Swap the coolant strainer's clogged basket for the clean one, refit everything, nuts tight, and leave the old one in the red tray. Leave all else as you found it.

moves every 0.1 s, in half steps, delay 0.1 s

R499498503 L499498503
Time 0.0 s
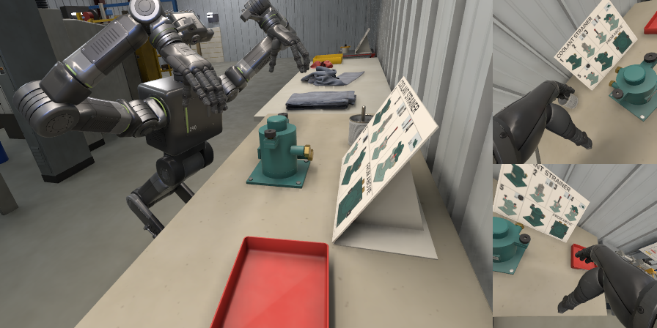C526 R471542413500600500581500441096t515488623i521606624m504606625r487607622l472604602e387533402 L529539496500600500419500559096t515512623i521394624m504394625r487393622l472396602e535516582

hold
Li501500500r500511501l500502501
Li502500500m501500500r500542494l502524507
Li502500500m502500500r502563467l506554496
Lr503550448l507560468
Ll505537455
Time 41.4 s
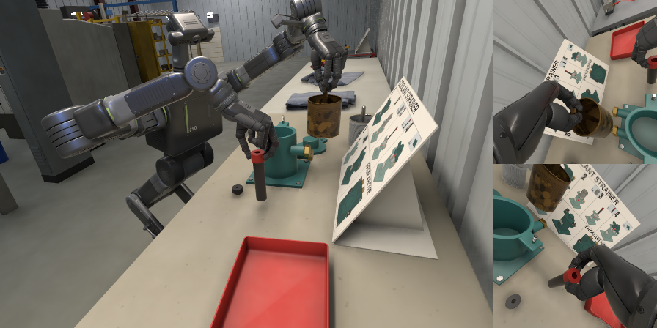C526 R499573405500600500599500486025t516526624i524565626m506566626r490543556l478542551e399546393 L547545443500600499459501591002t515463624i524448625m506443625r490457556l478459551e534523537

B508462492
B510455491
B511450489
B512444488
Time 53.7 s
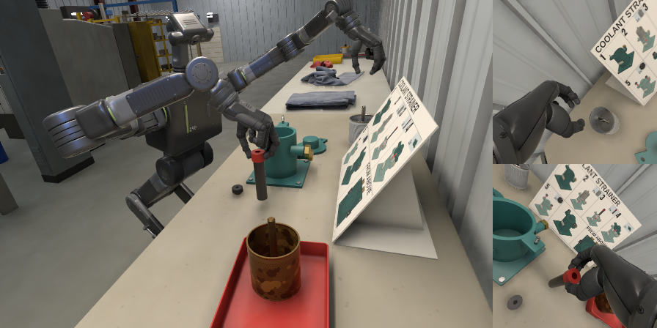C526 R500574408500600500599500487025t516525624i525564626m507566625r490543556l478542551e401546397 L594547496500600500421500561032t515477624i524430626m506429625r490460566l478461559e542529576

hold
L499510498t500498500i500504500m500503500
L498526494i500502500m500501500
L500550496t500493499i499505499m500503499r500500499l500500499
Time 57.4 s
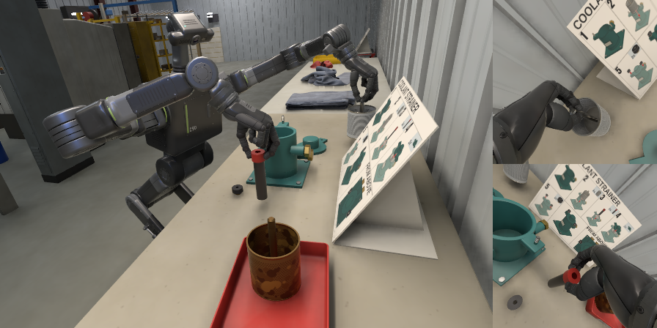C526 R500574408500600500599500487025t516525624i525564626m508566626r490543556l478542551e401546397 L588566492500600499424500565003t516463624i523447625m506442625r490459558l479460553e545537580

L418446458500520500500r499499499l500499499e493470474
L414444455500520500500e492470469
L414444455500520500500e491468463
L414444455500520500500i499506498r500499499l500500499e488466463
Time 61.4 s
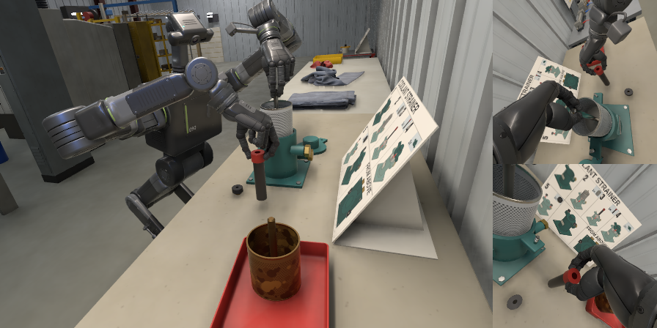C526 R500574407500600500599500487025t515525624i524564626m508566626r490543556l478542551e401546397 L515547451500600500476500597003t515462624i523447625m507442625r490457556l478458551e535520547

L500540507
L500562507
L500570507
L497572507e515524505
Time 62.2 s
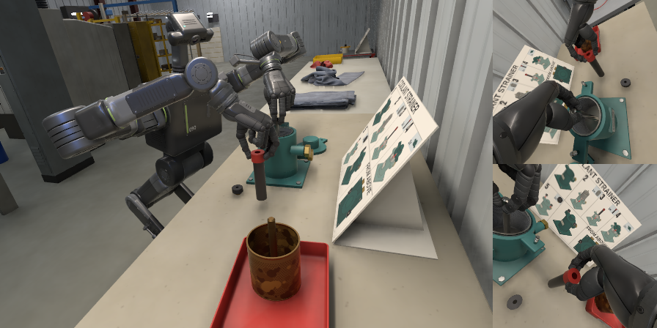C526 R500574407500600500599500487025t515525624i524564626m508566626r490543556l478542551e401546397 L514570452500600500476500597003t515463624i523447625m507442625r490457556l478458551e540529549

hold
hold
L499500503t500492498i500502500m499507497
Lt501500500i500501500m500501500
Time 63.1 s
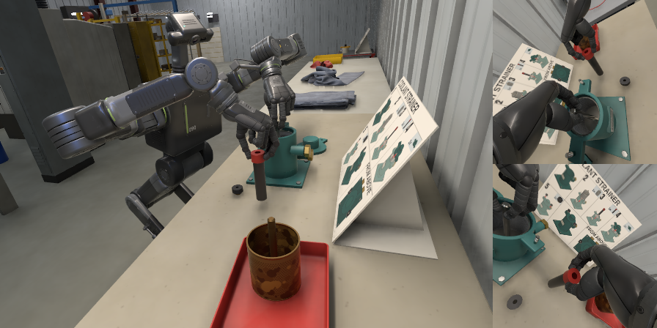C526 R500574407500600500599500487025t515525624i524564626m508566626r490543556l478542551e401546397 L514572452500600500476500597009t516466625i523444625m506439626r490457556l478458551e540529549

Lt500512500i500485500m500488500r500503504
Lt499516500i500482500m500485500r500502507l501502506
Rt505532488m498486494 Lt499517499i500482500m500483499l501501503
Lt500518499i500482500m500483499r500500504
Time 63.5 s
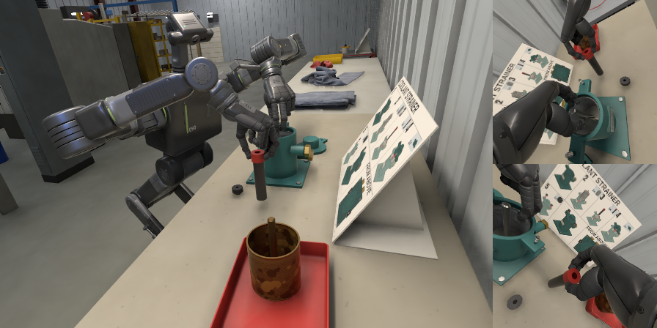C526 R500574408500600500599500487025t516525624i524564626m507566626r490543556l478542551e401546397 L514572452500600500476500597044t515482625i524424625m507422626r490460563l478461556e540529549

Lt500516500i500484500m500485500l500500502
Lt500511500m500491500r500500502
Lr500500502
Ll500500502
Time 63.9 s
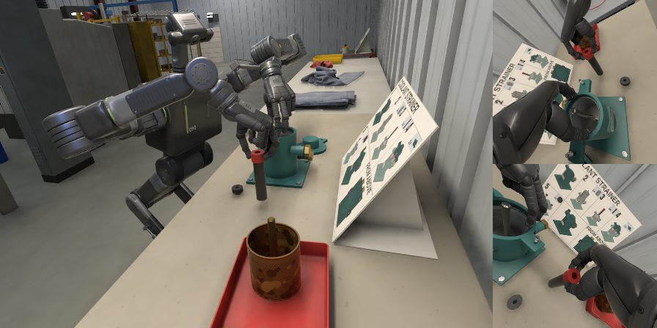C526 R500574407500600500599500487025t517525624i524564626m506565625r490543556l478542551e401546397 L514571452500600500476500597076t515498624i524408625m507407625r490460566l478461558e540529549

hold
Ll501500501
hold
R501484509
R504464517 L499496503
R510436530
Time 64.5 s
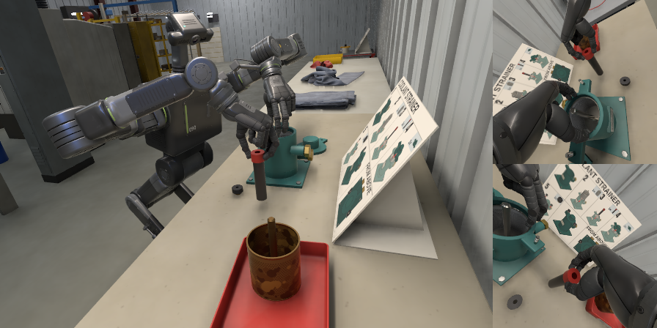C526 R500572408500600500599500487025t517525624i524564626m506565625r490543556l478542551e402545397 L514572452500600500476500597076t515499624i524408625m507407625r490460566l479461559e540529549

R512414540500498500500 L500496504
R516398547t502532488 L500486504
R515390550 L500468504
R518392553500498500500e542436528 L503450508
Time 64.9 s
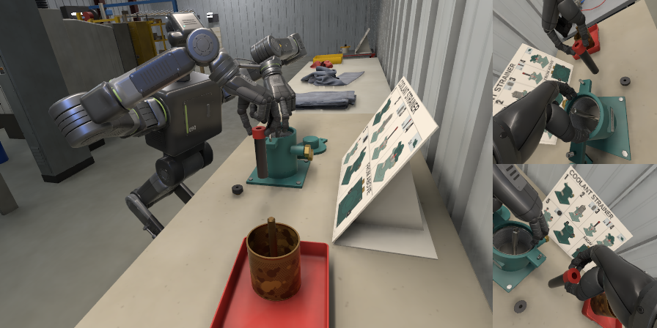C526 R503555416500600501599500488025t516525624i524564626m506565625r490543556l478542551e410536400 L515570452500600500476500597076t515499624i524408625m507407625r490460566l479461559e540528549

R518396557e545436533 L508440516
R521410570498498501500 L523446535
R528430587498496501500 L539462556500498500500e509496554
R535452601 L552478573e514506574
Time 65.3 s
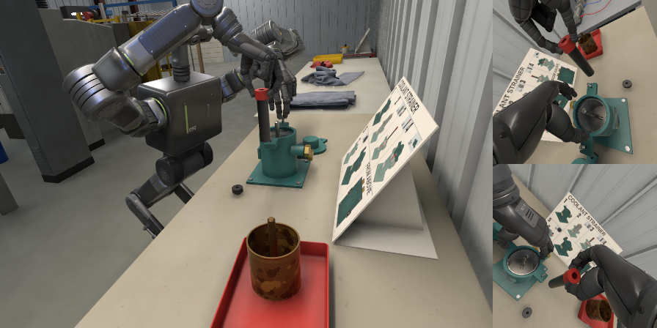C526 R507537428499600500599501489025t516525624i524564626m506565625r490543556l478542551e420524407 L518559457500600500476500597076t515499624i524408625m507407625r490460566l479461559e540526555

R537470605500496500500 L560482582500496500500e515514583
R532484594 L565482589500496500500e513520587
R523490573 L564480587500496500500e509522584
R514502548501498497500 L563482586e504524581
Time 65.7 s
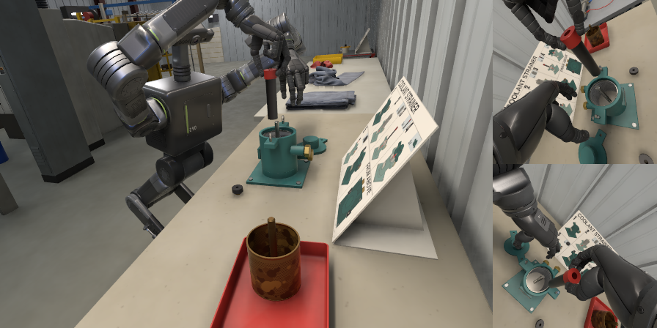C526 R514532448499600500600501492025t516525624i524564626m506565626r490543556l478542551e429517414 L531556474500600499473501596076t515499624i524408625m507407625r490460566l479461559e543529573

R505514523 L560484582500496500500e501526575
R500518507 L552486573e497520562
R497506499 L537486554
L522490534
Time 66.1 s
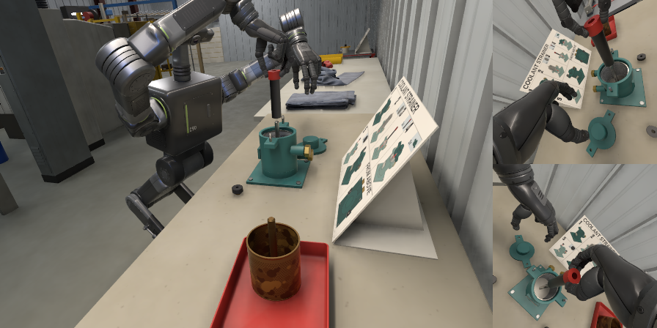C526 R516535452500600500600500493025t516525624i524564626m506565625r490543556l478542551e430518414 L543553490500600499471501596076t515499624i524408625m507407625r490460566l479461559e542534587

L510494515502498499500
hold
hold
hold
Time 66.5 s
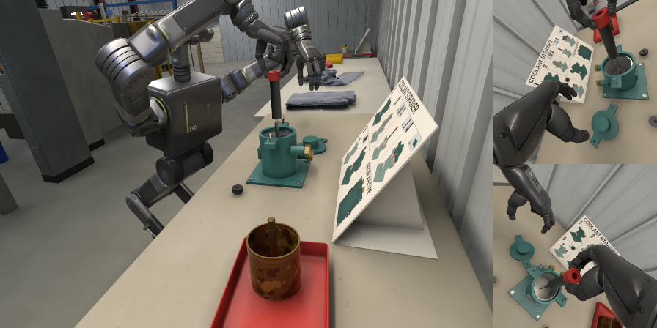C526 R516535452500600500600500493025t516525624i524564626m506565625r490543556l478542551e430518414 L545552493500600500470500595076t515499624i524408625m507407625r490460566l479461559e542534588

hold
hold
R496496500 L494498499
L493498497
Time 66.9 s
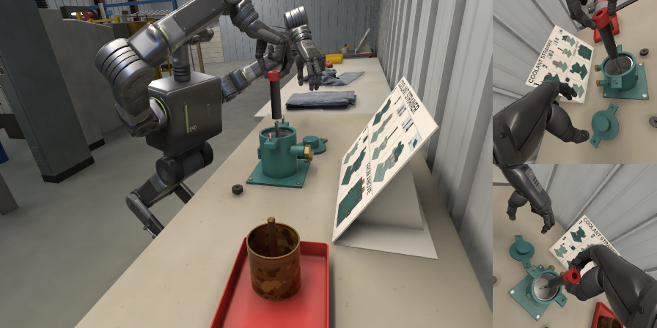C526 R516535452500600500600500493025t516525624i524564626m506565625r490543556l478542551e430518414 L545552493500600500470500595076t515499624i524408625m507407625r490460566l479461559e542534588

hold
hold
hold
R497500499
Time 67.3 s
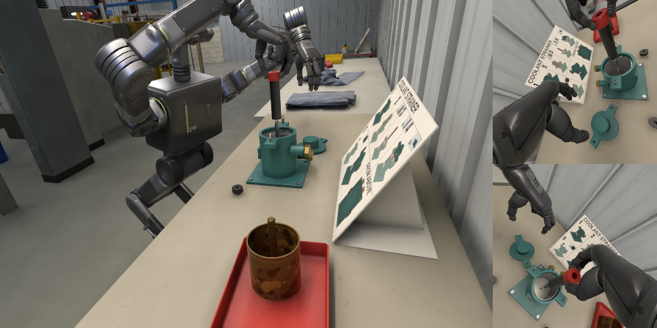C526 R515535452500600500600500493025t516525624i524564626m506565625r490543556l478542551e430518414 L544553492500600500470500595076t515499624i524408625m507407625r490460566l479461559e542534588

R497504499
R497506499
R496504500
R496504500
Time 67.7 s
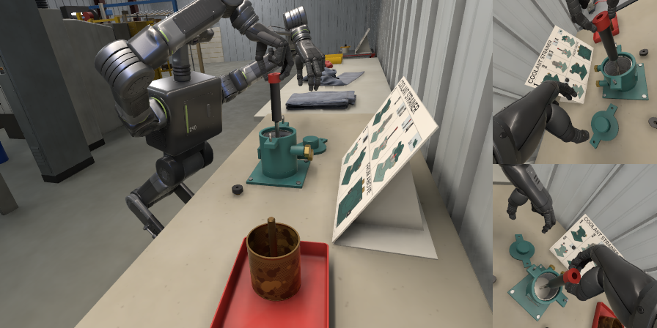C526 R515537452500600500600500493025t516525624i524564626m506565625r490543556l478542551e430519413 L544553492500600500470500595076t515499624i524408625m507407625r490460566l479461559e542534588

R496504500
R497506499
R497506499
hold
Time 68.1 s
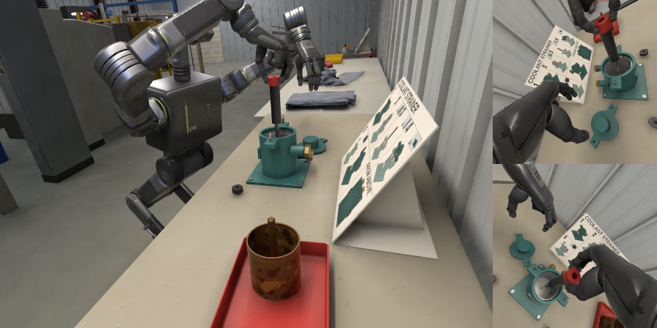C526 R515539452500600500600500493025t516525624i524564626m506565625r490543556l478542551e430520413 L544553492500600500470500595076t515499624i524408625m507407625r490460566l479461559e542534588

hold
hold
R498514501 L498516501
R498532501 L501538502500498500500
R498552501 L504566502500496500500
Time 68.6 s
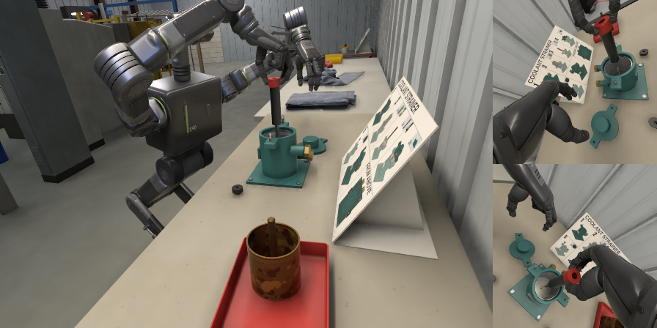C526 R515541452500600500600500493025t516525624i524564626m506565625r490543556l478542551e430522411 L545555492500600500470500595076t515499624i524408625m507407625r490460566l479461559e543536589

R498558501 L505582504500494500500
R497564502 L504594507500494500500e505538523
R497566502t502532488i496480492 L504600507500494500500e504536524
R497566502 L505596504500494500500
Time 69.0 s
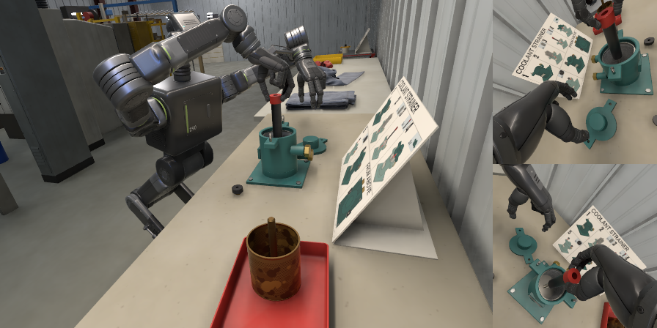C526 R515554452500600500600500493025t516525624i524564626m506565625r490543556l478542551e429527408 L546573493500600500466500594076t515499624i524408625m507407625r490460566l479461559e544543593

R497564499e497522488 L505590504500494500500
R497556499i498481493 L504572502
R497544499 L502548503500496500500
R496532500 L499524503
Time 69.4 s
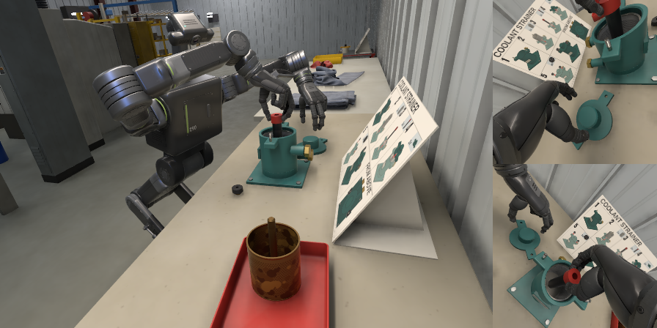C526 R516568452500600500600500493025t515525624i523564626m506566626r490543556l478542551e429532406 L548590494500600500463500593076t515499624i524408625m507407625r490460566l479461559e544549595

R496522500
L497498499
R498500501
hold
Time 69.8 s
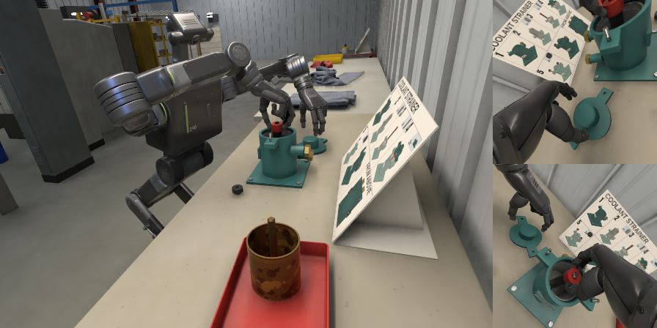C526 R515572452500600500600500493025t515525624i523564626m506566625r490543556l478542551e429533405 L548592494500600500462500593076t515499624i524408625m507407625r490460566l479461559e544550595

hold
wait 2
R497502499t502524492i498485495m500490496 L497512499t500497500i500503500m500503500
Rt500508498i499495499m500496499 L499528498i500501500m500502500
R499502498t500499500i500501500m500501500 L500542500t501491500i500504500m500504500r500500498l500500499
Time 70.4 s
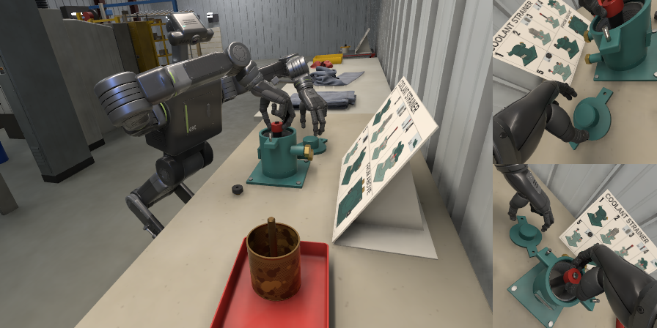C526 R515572452500600500600500493025t515525624i523564626m506566625r490543556l478542551e429533405 L548594494500600500462500593074t515498624i524409625m507409625r490460566l479461559e545551595

Rt500499500i500502500 L498546501t500498500i500501500m500501500r499500500l500501500
Rt500499500i500502500m500502500 L496540500t500492500i500505500m500505500r500500499l500500499
R497498499t500499500i500502500m500503500 L496528500t500502500i500501500m500501500r500500501l500500501
R496490500t500496500i500506500m500506500r500499501l500499501 L497514499
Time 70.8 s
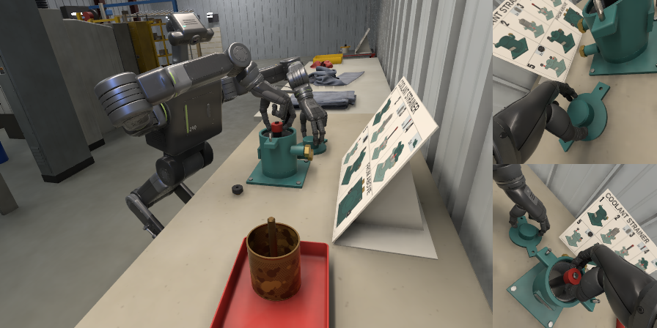C526 R516572452500600500600500493030t515522624i523567626m506568626r490543556l478542551e429533405 L548603494500600500462500593063t515491624i524413625m507412625r490460565l479461559e545555595

R496480500t500491500i500511500m500510500r500499502l500500503 Lt500504500
R497466499t500493500r500498506l501498505 Li500499500
R498454501t500496500r500499504l500499503
R498450501t501500500r500497504l501498505
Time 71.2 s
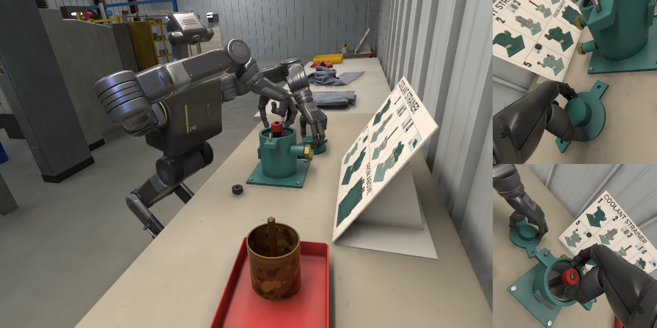C526 R515568452500600500600500493048t515514625i523577626m506577626r490541560l478540555e429531406 L548604494500600500462500593067t515494624i524412625m507412625r490460566l479461560e545555595

R498454501t500501500r500498503
R497470499t500501500r500499503
hold
Rr500501501l500500501
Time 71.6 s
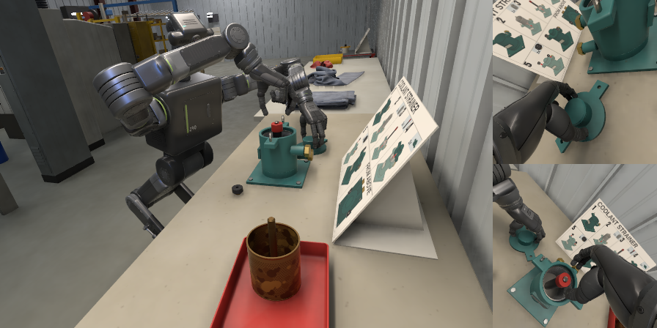C526 R515560452500600500600500493048t515515625i523578626m506578626r490539564l479539559e429529407 L548604494500600500462500593068t515494624i524412625m507412625r490460566l479461560e545555595

Rr500501501
Rr500501501
Rr500501501 Lt500495500i500505500m500505500
Rr500500501
Lt500495500i500505500m500505500
Lt500495500i500505500m500505500
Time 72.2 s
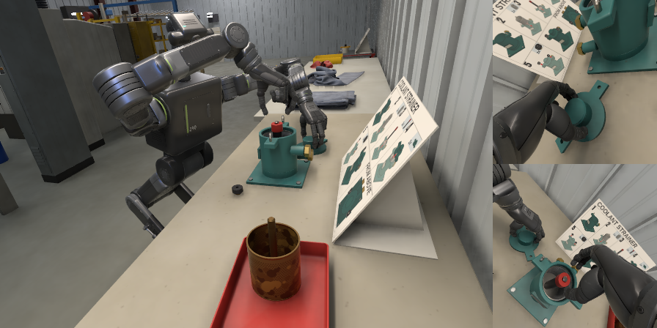C526 R515560452500600500600500493048t515515625i523578626m506578626r490540566l478539560e429529407 L548604494500600500462500593059t515490624i524416625m506416625r490460566l479461560e545555595

L498498501i500505500m500505500
Lt500496500i500505500m500505500
Lt500496500i500502500m500502500
Lt501485498i499507499m500507498r500500498l500500498
Lt501474495i499512498m499512497r500500497l501500497
Lt502471494i499514498m499513497r500500497
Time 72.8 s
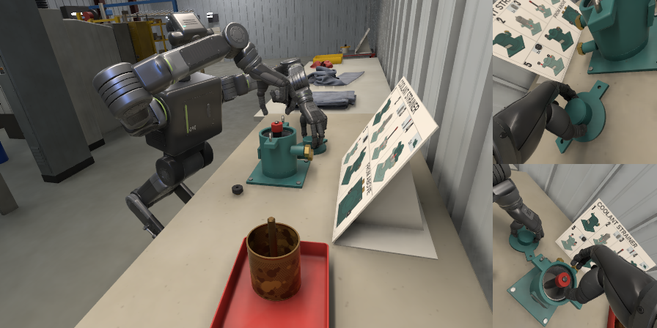C526 R515560452500600500600500493048t515515625i523578626m506578626r490540566l478539560e429529407 L548604494500600500462500593051t516486624i524421625m507420625r490460565l478461559e545555595

R491496494 L498486501t502471493i499516497m500516496r500500497l501499497
R481494479500502500500 L498468501m500516496r500500497e498482497
R466490458500504500500 L499438498r500500497l500500498e497474499
R450486437500506500500 L496410498t501471493r500500497l500500498e496464498
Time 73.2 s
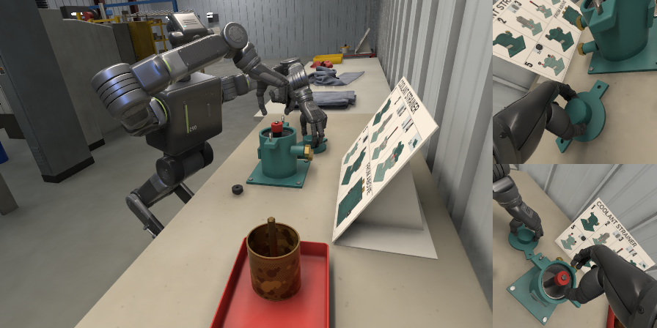C526 R514560449500600500600500492048t515515625i523578626m506578626r490540566l478539560e425530405 L548601494500600500462500593049t516485624i524421625m506421625r490460561l479460555e545552595

R440482425500506500500e425514477 L496388498e496458493
R435482418500506500500e423514481 L496378498i498515498r500499497l500499498e491454489
R435482418500506500500 L495376496e494450483
R437484417498506501500 L492382491500498500500
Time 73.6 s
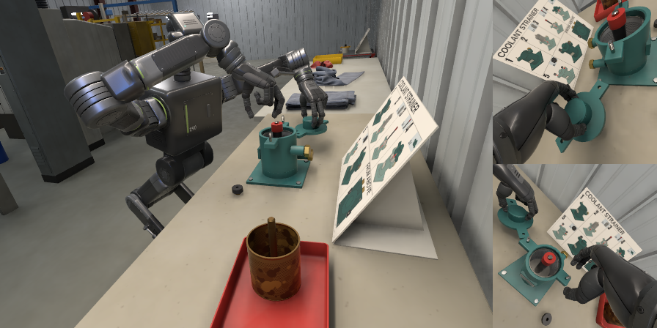C526 R502557434500600500599500488048t515515625i523578626m506578626r490540566l478539560e409533401 L548579494500600500462500593049t515485624i524422625m506421625r490459558l479459553e544543593

R438482419498506501500 L477392472500492500500t502470493r500499499l500499499
R439482420500506500500 L457414449500484500500
R447486432500506500500 L439442428500478500500
R459488448 L431466416501476497500r499499499l500500499e488438403
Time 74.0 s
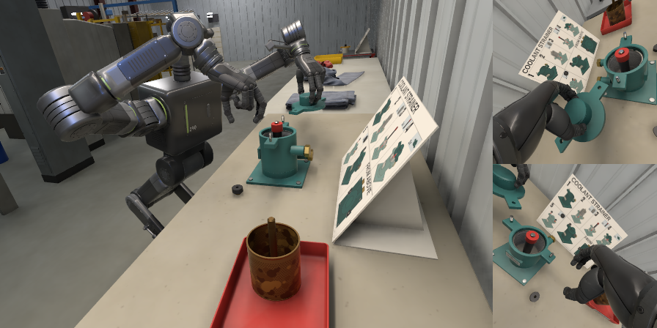C526 R490554417501600500599500483048t515515625i523578626m506578626r490540566l478539560e396539399 L542560486499600500455500589049t515485624i524422625m506421625r490458557l478458552e543532581

R476492470 L428480411499474498500e479438397
R488494489 L428486411500474500500e472444390
L430488414500474500500e464452390
L431490419500474500500e457458392
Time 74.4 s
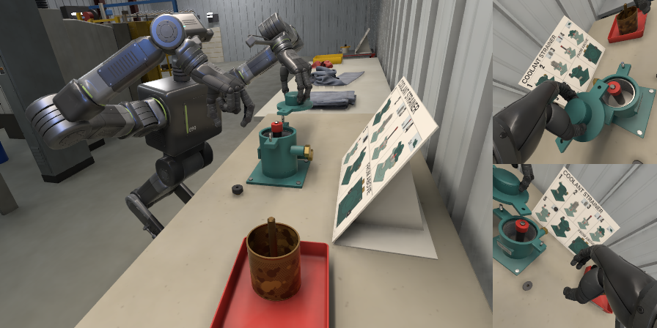C526 R485553411500600500598500482048t515515625i523578626m506578626r490540566l478539560e393540399 L527556467500600501440499580049t515485624i524422625m506421625r490458556l478458551e537520558

L439494428499478498500e455466405
L449500440499482498500e463480424
L467510464497488499500e476492449
L486520485e492502477
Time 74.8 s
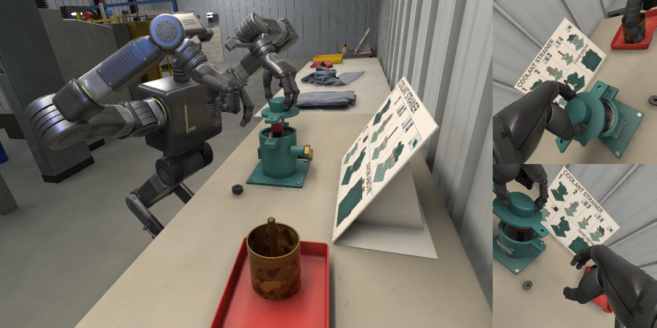C526 R485553411500600500598500482048t515515625i523578626m506578626r490540566l478539560e394540399 L516557453500600501429500570049t515485624i524422625m506421625r490458556l478458551e530516542

L497520499
L500510504500500500500
hold
hold
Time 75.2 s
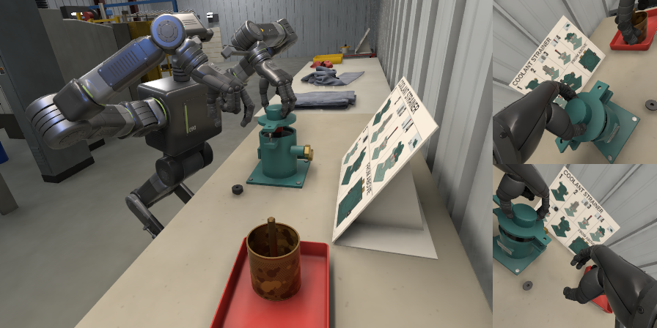C526 R486553412500600500598500482048t515515625i523578626m506578626r490540566l478539560e394540399 L515560452500600500428500569049t515485624i524422625m506421625r490458556l478458551e530516542

hold
hold
R503498505
L503496505
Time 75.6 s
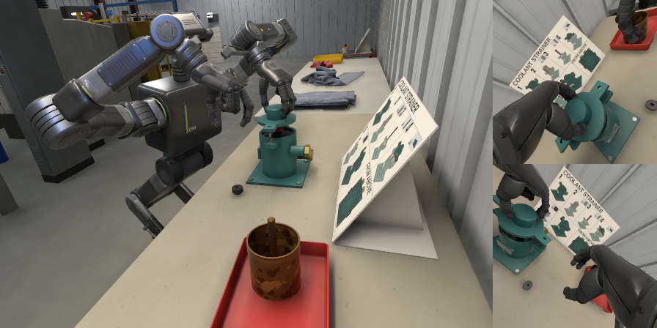C526 R485553411500600500598500482048t515515625i523578626m506578626r490540566l478539560e394540399 L515560452500600500428500569049t515485624i524422625m506421625r490458556l478458551e530516542

hold
hold
hold
L498498504t503470493r500499500
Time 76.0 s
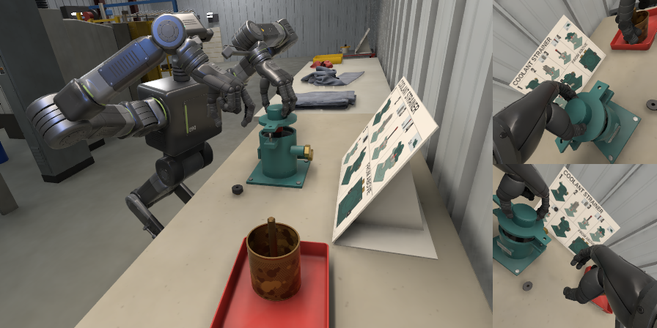C526 R486553412500600500598500482048t515515625i523578626m506578626r490540566l478539560e394540399 L515560452500600500428500569049t515485624i524422625m506421625r490458556l478458551e530516542

L497500502500498500500
L497502502
L498502504
L500504504
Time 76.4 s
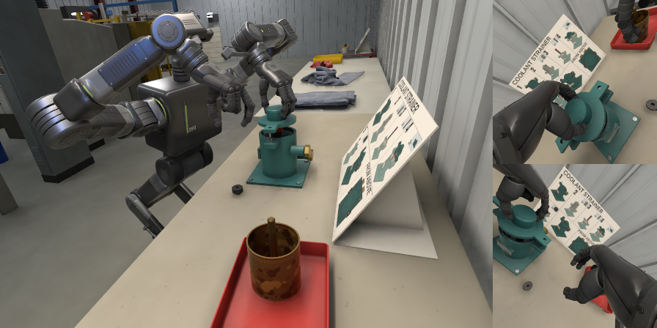C526 R486553412500600500598500482048t515515625i523578626m506578626r490540566l478539560e394540399 L515561452500600500427500569049t516485624i524422625m506421625r490457556l478458551e530517541

L500506504
L499506503
L499506503
L499502503
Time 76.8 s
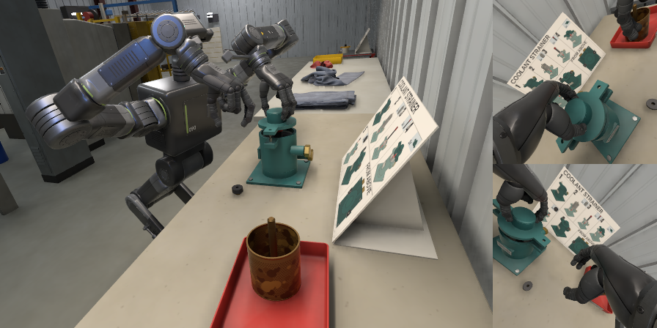C526 R486553412500600500598500482048t515515625i523578626m506578626r490540566l478539560e394540399 L515564452500600500427500569049t515485624i524422625m506421625r490457556l478458551e531518541

hold
hold
L499504503
L499514503
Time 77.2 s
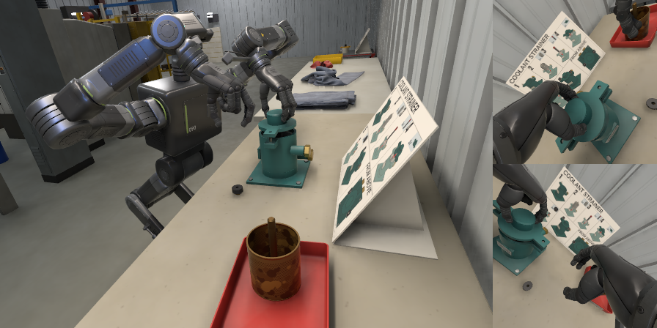C526 R486553412500600500598500482048t515515625i523578626m506578626r490540566l478539560e394540399 L515565452500600500427500569049t516485624i524422625m506421625r490457556l478458551e531518541

L499522503
L499520503
L498510504
hold
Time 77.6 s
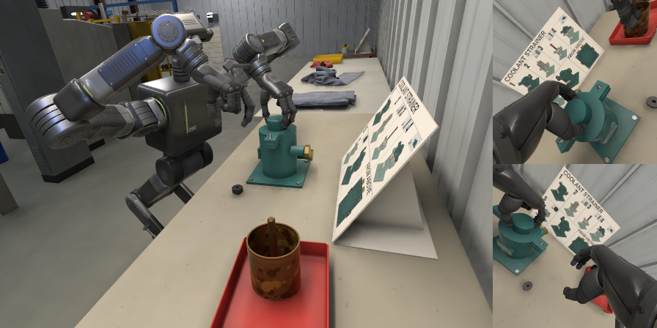C526 R486553412500600500598500482048t515515625i523578626m506578626r490540566l478539560e394540399 L515569452500600500427500569049t516485624i524421625m506421625r490457556l478458551e532520541

hold
hold
R498520511 L499500503t501485498i499508499m500508499
R496544519 Lt500499500i500500501m500501500
R494574528500498500500 Lt500501500i500499500m500499500
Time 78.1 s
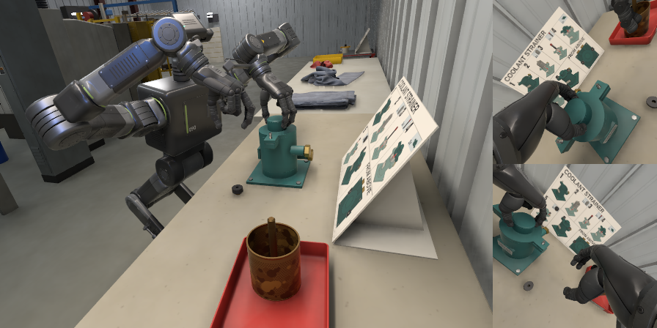C526 R485557413500600500598500482048t515515625i523578626m506578626r490540566l478539560e393542399 L515569452500600500427500569051t515486624i524421626m506420625r490457556l478458551e532520541

R493594533e476532496 L499498503t500501500i500499500m500498500
R492608539500496500500e472534497 Lt500502500i500498500m500498500
R490606540e479534497 L500494504t500502500i500497500m500498500
R492606539500496500500e483534496 L500476504t500508500i500492500m500493500r500502503l500501503
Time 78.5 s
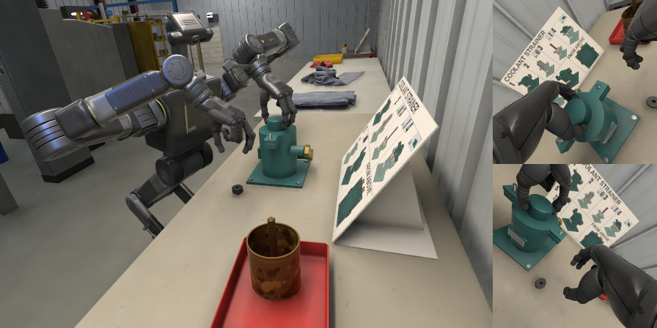C526 R484578420500600500599500484048t515515625i523578626m506578626r490540566l478539560e388549398 L515569452500600500427500569056t515489624i524418626m506418625r490457556l478458551e532520541

R491602537 L500456504r500501503
R492584532500498500500 L497442509500504500500t500505500m500496500r500502507l501502506
R495556522 L495440518500512500500t500501500r500501505l501500504
R499528513 L495460532500522500500r500500504e508492538
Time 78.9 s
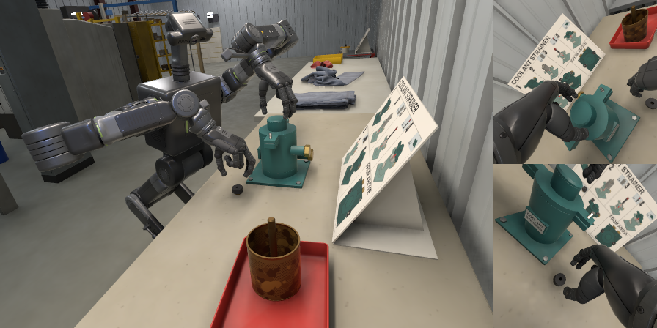C526 R482596426500600500599500486048t515515625i523578626m506578626r490540566l478539560e387554397 L515559453500600500430500571069t515496624i524411626m506412625r490459563l478460556e531517543

R499508506 L494486542500530500500r500500502l500500502
L492500550500534500500r500500502
R499496503500498500500 L490502551498536501500
L489504553498538501500r500501501l501500501
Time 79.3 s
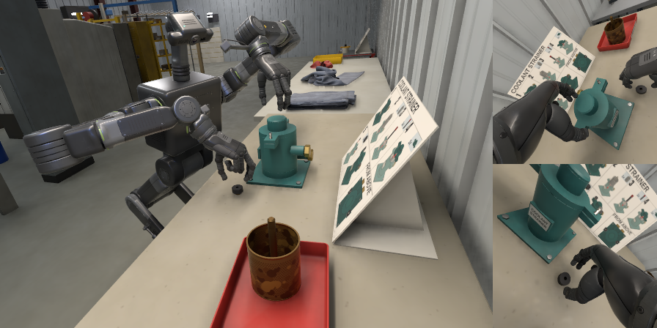C526 R482597426500600500599500486048t515515625i523578626m506578626r490540566l478539560e386555397 L513558462500600500448500585069t515495624i524411626m506412625r490459565l478460558e536519554

L491504553500538500500
L491508553500540500500
L491514553501538502500l500501501
L490528551501538502500e520538549
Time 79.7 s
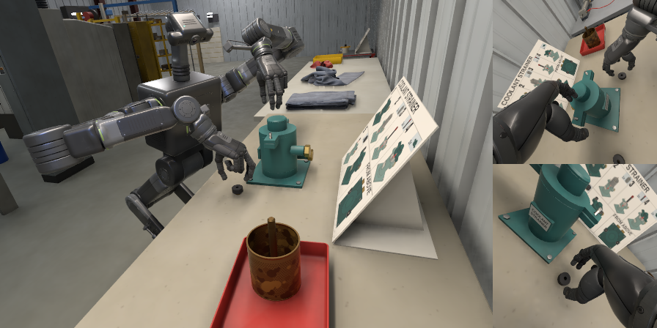C526 R482597426500600500599500487048t515515625i523578626m506578626r490540566l478539560e386555397 L511560472500600500473501596069t515495624i524411626m506412625r490460566l479461559e541527565

L489538553501538502500e519542552
L490550554500538500500e518548553
L491554553500538500500
L490556551500538500500
